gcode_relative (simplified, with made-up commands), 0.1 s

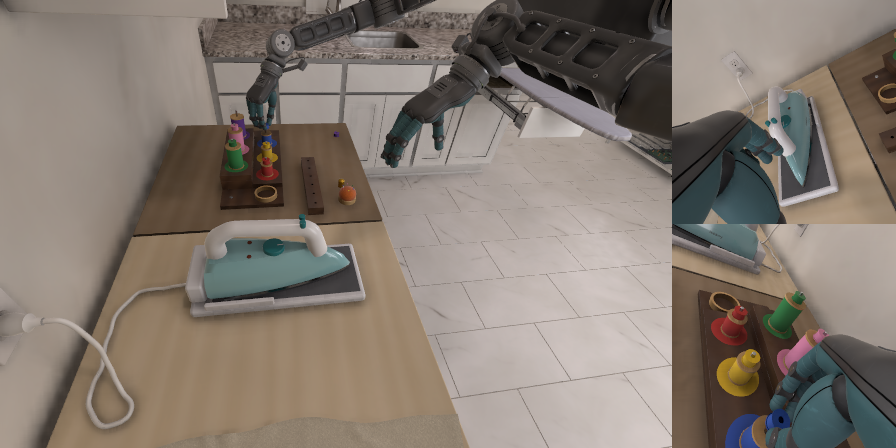R 549 -445 93, 2 3 -100, 82 57 3, 14, tips 15 31 124, 24 61 125, 6 60 125, -10 41 61. L 395 60 255, 0 0 -100, -100 0 0, 96, tips 15 12 123, 21 -106 124, 4 -106 125, -13 -107 122. Base. Camera 778 494 567, -34 -65 -68, -91 42 6

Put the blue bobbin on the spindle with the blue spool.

T1 G91 G1 X0.2 Y0.0 Z-0.6 A0.0 B0.0 C0.0 S0.0
T1 M100 (thumb) 0.0 3.1 -1.0
T1 M100 (index) -0.8 -2.0 -0.9
T1 M100 (middle) 0.0 -1.2 -1.3
